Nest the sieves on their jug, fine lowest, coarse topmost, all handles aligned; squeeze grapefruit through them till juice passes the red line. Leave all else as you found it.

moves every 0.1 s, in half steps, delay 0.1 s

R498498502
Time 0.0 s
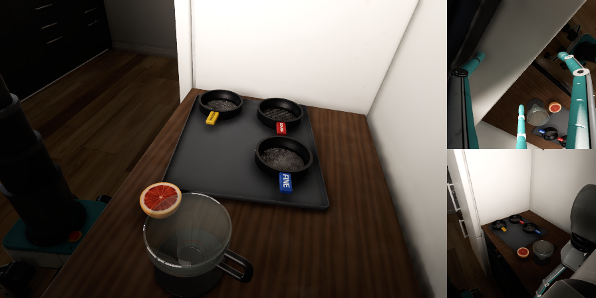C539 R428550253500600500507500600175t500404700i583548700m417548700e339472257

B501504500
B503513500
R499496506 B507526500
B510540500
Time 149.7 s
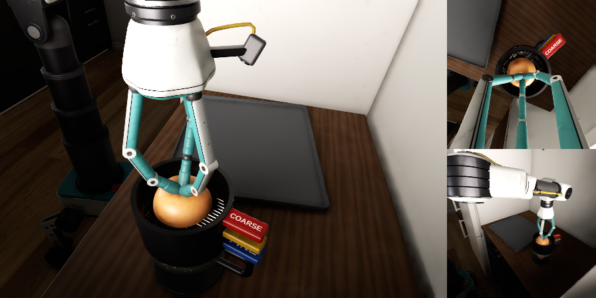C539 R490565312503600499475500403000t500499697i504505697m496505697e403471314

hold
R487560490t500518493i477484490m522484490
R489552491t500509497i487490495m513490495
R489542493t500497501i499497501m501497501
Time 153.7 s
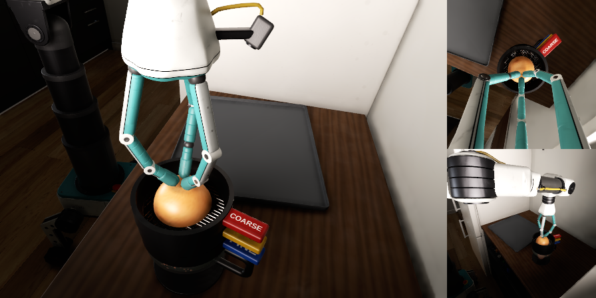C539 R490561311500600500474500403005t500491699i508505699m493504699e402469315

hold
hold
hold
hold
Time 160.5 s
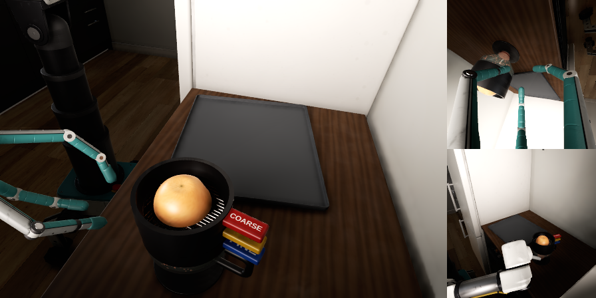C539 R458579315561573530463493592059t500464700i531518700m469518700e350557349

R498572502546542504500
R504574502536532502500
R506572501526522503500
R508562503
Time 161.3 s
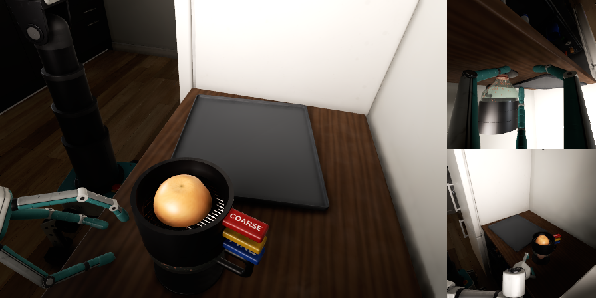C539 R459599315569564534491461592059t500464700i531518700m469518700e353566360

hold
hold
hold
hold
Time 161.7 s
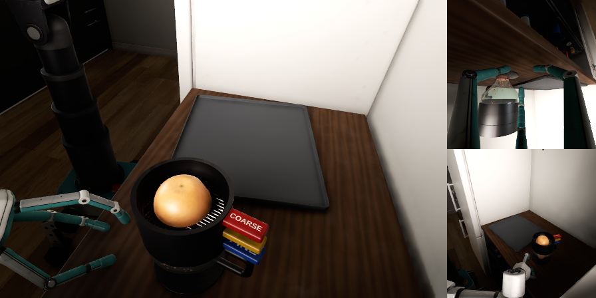C539 R459600315569564534491461592059t500464700i531518700m469518700e353566360

hold
R502496500
hold
hold
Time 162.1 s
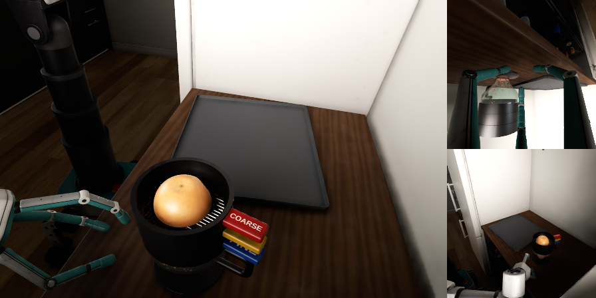C539 R459600315569564534491462592059t500464700i531518700m469518700e353566360

R500498502
hold
hold
hold
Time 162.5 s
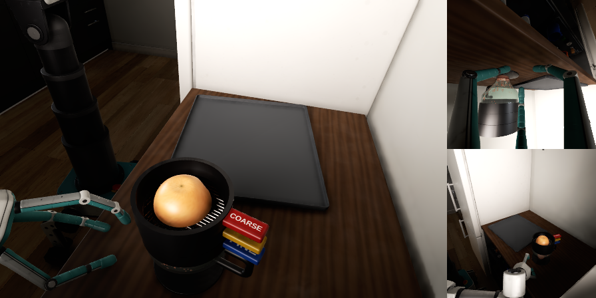C539 R459600315569564534491462592059t500464700i531518700m469518700e353566360

hold
hold
hold
hold
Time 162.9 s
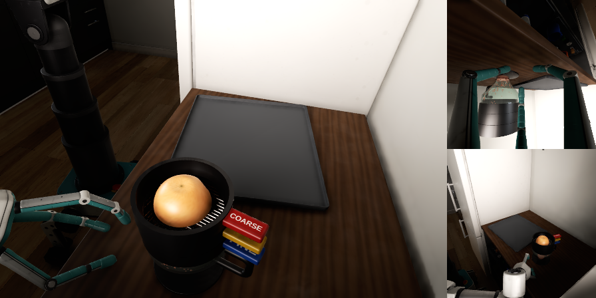C539 R459600315569564534491462592059t500464700i531518700m469518700e353566360

hold
hold
hold
hold
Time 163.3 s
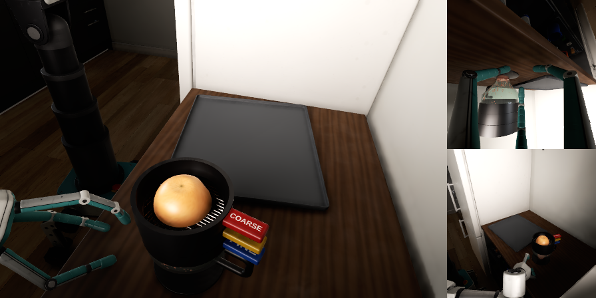C539 R459600315569564534491462592059t500464700i531518700m469518700e353566360

hold
hold
hold
hold
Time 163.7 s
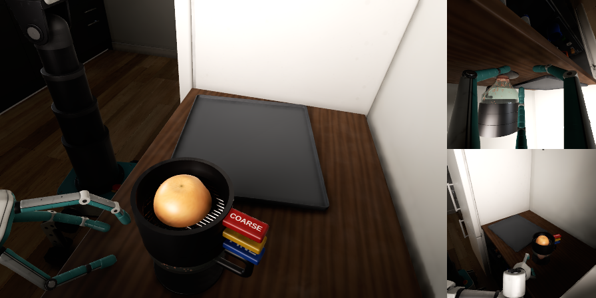C539 R459600315569564534491462592059t500464700i531518700m469518700e353566360

hold
hold
hold
hold
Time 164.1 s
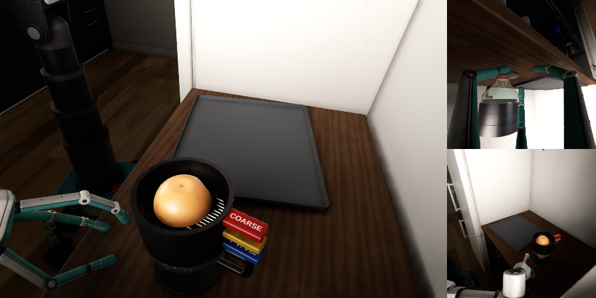C539 R459600315569564534491462592059t500464700i531518700m469518700e353566360

hold
hold
hold
hold
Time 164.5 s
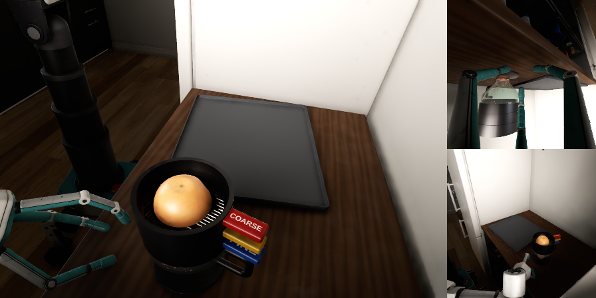C539 R459600315569564534491462592059t500464700i531518700m469518700e353566360

hold
hold
hold
hold
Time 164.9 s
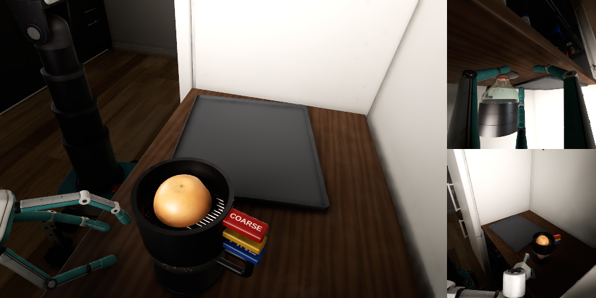C539 R459600315569564534491462592059t500464700i531518700m469518700e353566360

hold
hold
hold
hold
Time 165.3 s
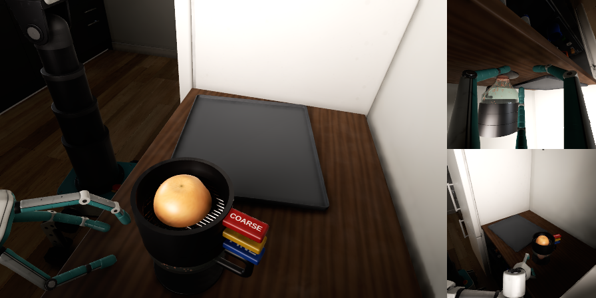C539 R459600315569564534491462592059t500464700i531518700m469518700e353566360

hold
hold
hold
hold
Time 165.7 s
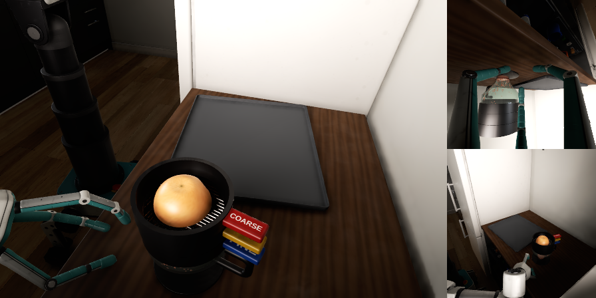C539 R459600315569564534491462592059t500464700i531518700m469518700e353566360

hold
hold
hold
hold
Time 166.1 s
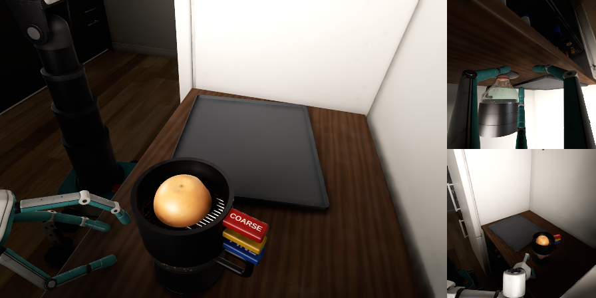C539 R459600315569564534491462592059t500464700i531518700m469518700e353566360

hold
hold
hold
hold
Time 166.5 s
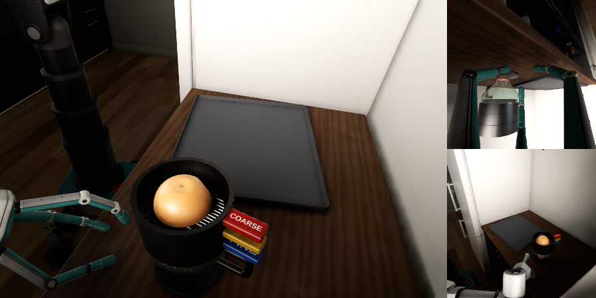C539 R459600315569564534491462592059t500464700i531518700m469518700e353566360

hold
hold
hold
hold
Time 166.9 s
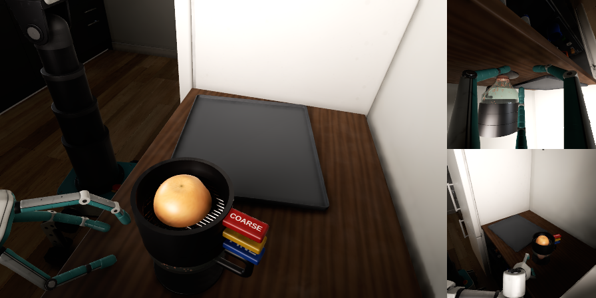C539 R459600315569564534491462592059t500464700i531518700m469518700e353566360

hold
hold
hold
hold
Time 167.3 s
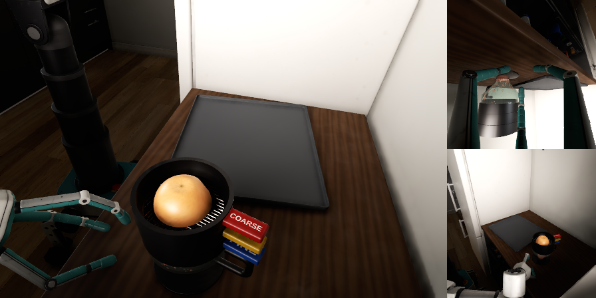C539 R459600315569564534491462592059t500464700i531518700m469518700e353566360

hold
hold
hold
hold
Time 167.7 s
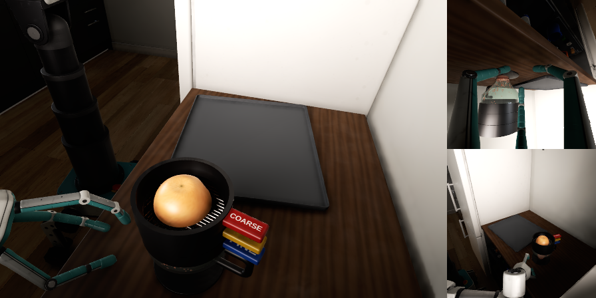C539 R459600315569564534491462592059t500464700i531518700m469518700e353566360

hold
hold
hold
hold
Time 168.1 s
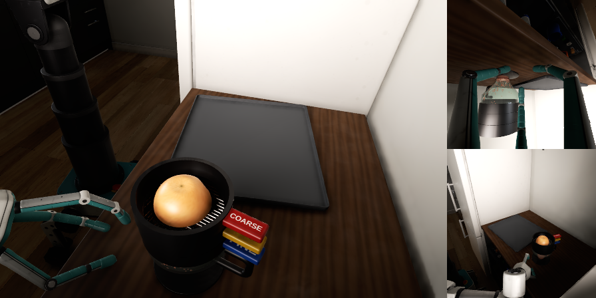C539 R459600315569564534491462592059t500464700i531518700m469518700e353566360

hold
hold
hold
hold
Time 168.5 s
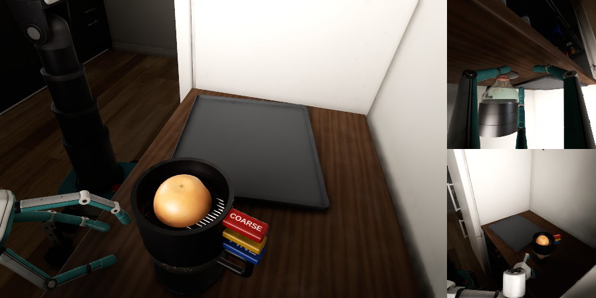C539 R459600315569564534491462592059t500464700i531518700m469518700e353566360

hold
hold
hold
hold
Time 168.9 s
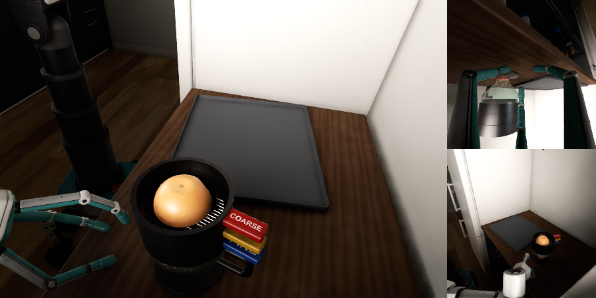C539 R459600315569564534491462592059t500464700i531518700m469518700e353566360

hold
hold
hold
hold
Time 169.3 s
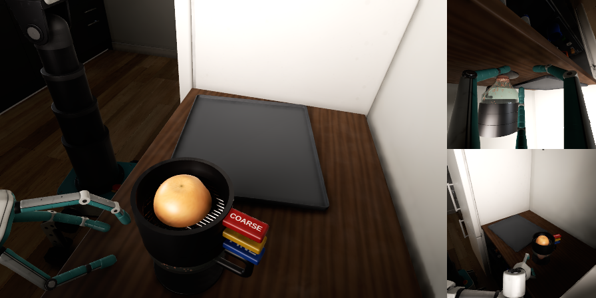C539 R459600315569564534491462592059t500464700i531518700m469518700e353566360

hold
hold
hold
hold
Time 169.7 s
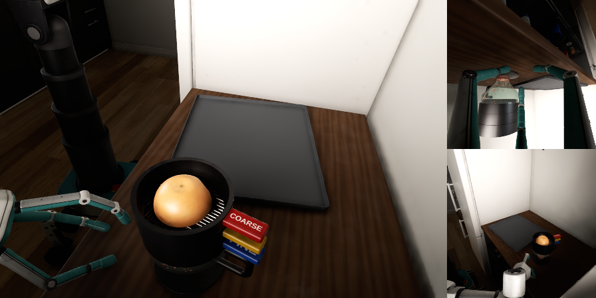C539 R459600315569564534491462592059t500464700i531518700m469518700e353566360

hold
hold
hold
hold
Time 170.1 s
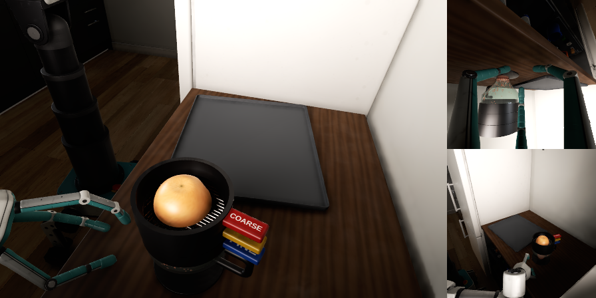C539 R459600315569564534491462592059t500464700i531518700m469518700e353566360

hold
hold
hold
hold
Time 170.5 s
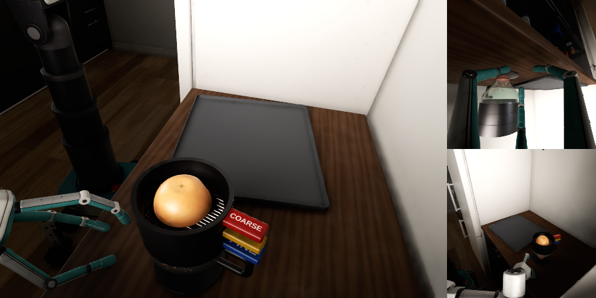C539 R459600315569564534491462592059t500464700i531518700m469518700e353566360

hold
hold
hold
hold
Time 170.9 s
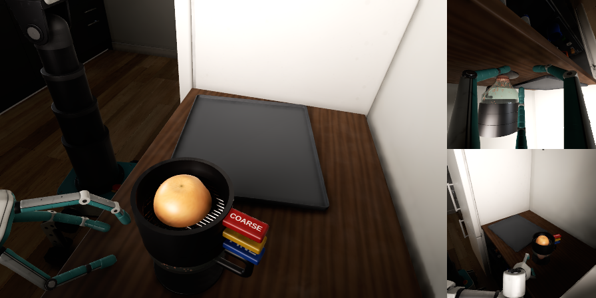C539 R459600315569564534491462592059t500464700i531518700m469518700e353566360

hold
hold
hold
hold
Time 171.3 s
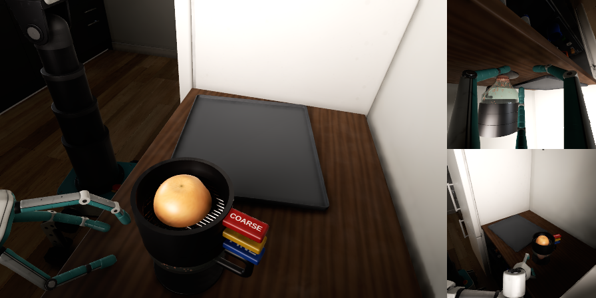C539 R459600315569564534491462592059t500464700i531518700m469518700e353566360

hold
hold
hold
hold
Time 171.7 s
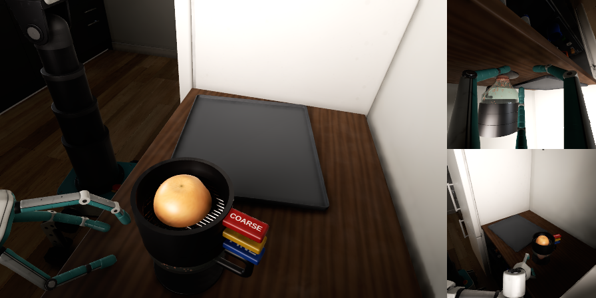C539 R459600315569564534491462592059t500464700i531518700m469518700e353566360

hold
hold
hold
hold
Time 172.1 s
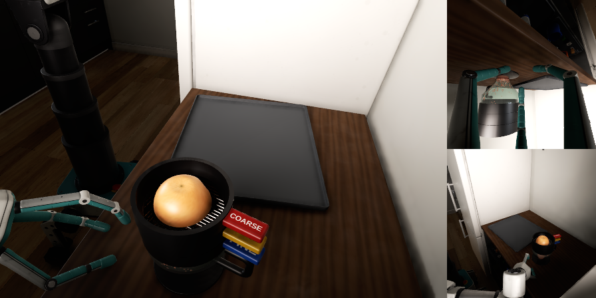C539 R459600315569564534491462592059t500464700i531518700m469518700e353566360

hold
hold
hold
hold
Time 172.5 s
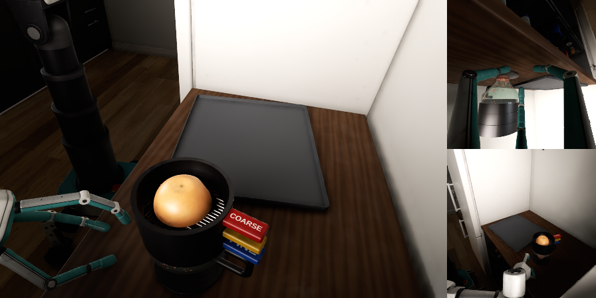C539 R459600315569564534491462592059t500464700i531518700m469518700e353566360

hold
hold
hold
hold
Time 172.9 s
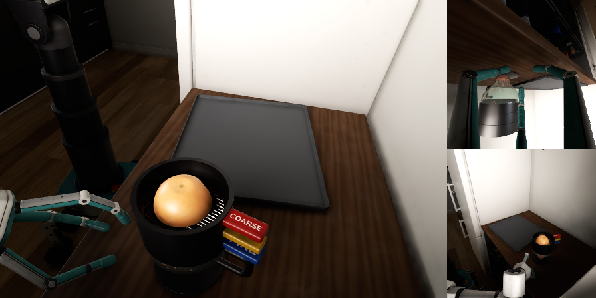C539 R459600315569564534491462592059t500464700i531518700m469518700e353566360

hold
hold
hold
hold
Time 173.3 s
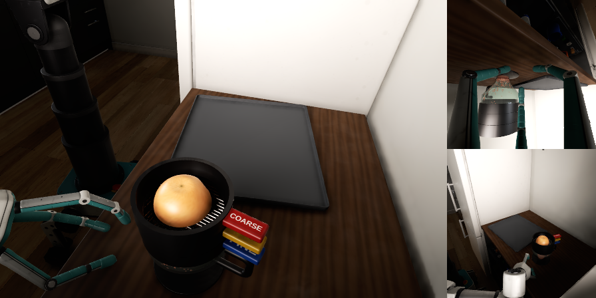C539 R459600315569564534491462592059t500464700i531518700m469518700e353566360

hold
hold
hold
hold
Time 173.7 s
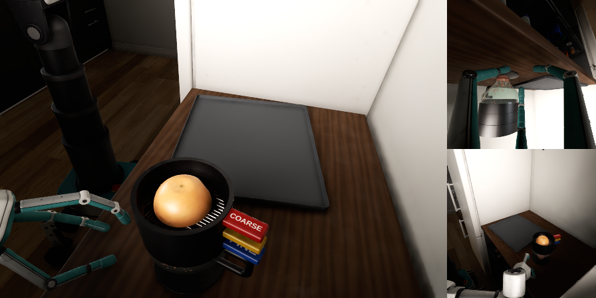C539 R459600315569564534491462592059t500464700i531518700m469518700e353566360

hold
hold
hold
hold
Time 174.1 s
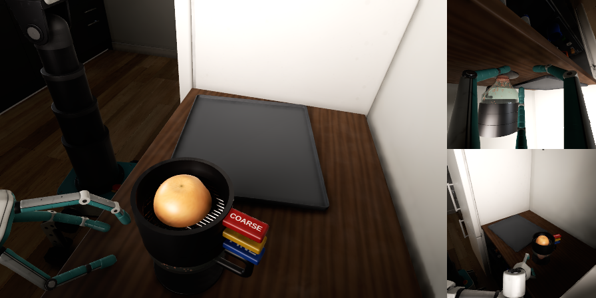C539 R459600315569564534491462592059t500464700i531518700m469518700e353566360

hold
hold
hold
hold
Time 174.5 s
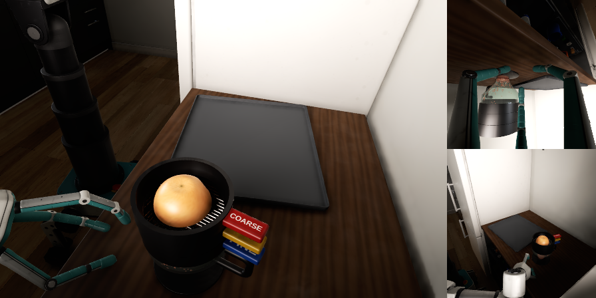C539 R459600315569564534491462592059t500464700i531518700m469518700e353566360

hold
hold
hold
hold
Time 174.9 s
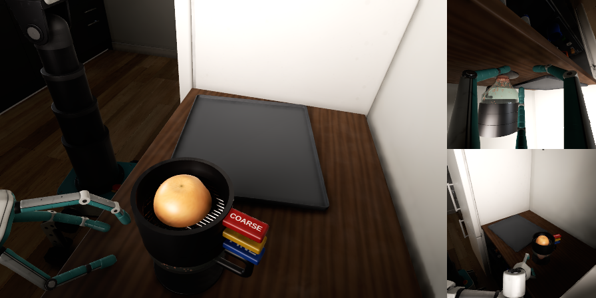C539 R459600315569564534491462592059t500464700i531518700m469518700e353566360

hold
hold
hold
hold
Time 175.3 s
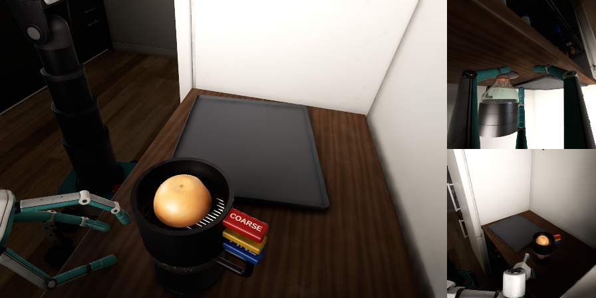C539 R459600315569564534491462592059t500464700i531518700m469518700e353566360

hold
hold
hold
hold
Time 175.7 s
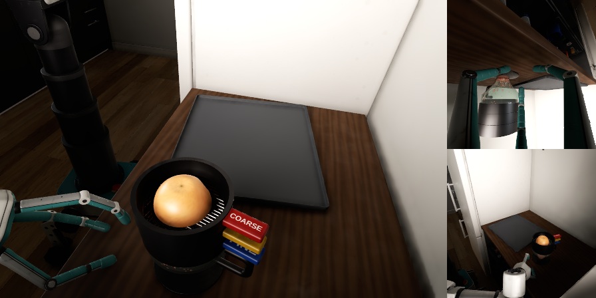C539 R459600315569564534491462592059t500464700i531518700m469518700e353566360

hold
hold
hold
hold
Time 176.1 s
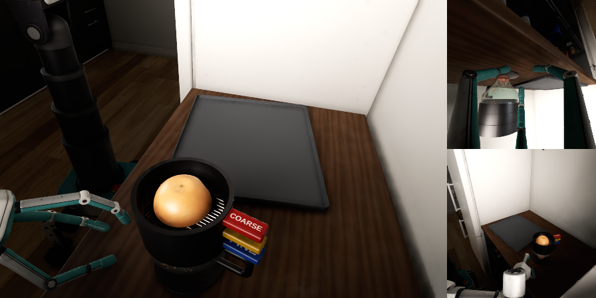C539 R459600315569564534491462592059t500464700i531518700m469518700e353566360

hold
hold
hold
hold
